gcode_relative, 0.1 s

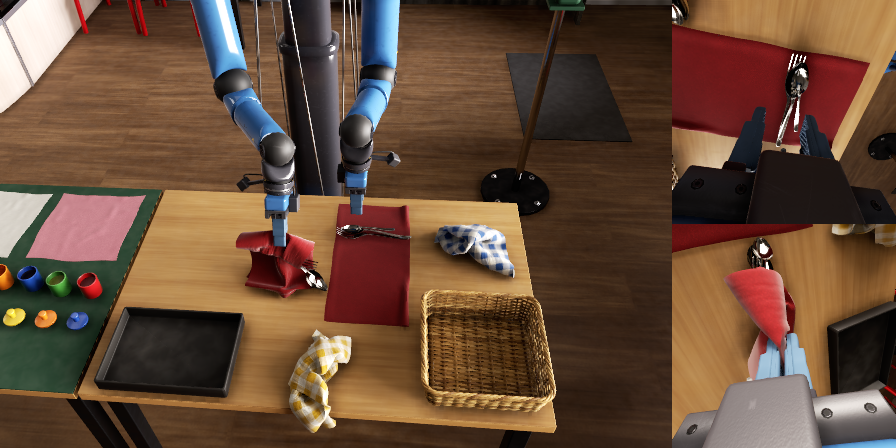R 533 8 136, 38 0 -93, 93 0 38, 8. L 397 181 137, 0 0 -100, -100 0 0, 40. Base. Camera 1457 268 1156, -69 -9 -72, -10 99 -3

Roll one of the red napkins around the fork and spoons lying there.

T1 G91 G1 X-8.0 Y0.0 Z-7.3 A-0.1 B1.1 C0.0 S6.5
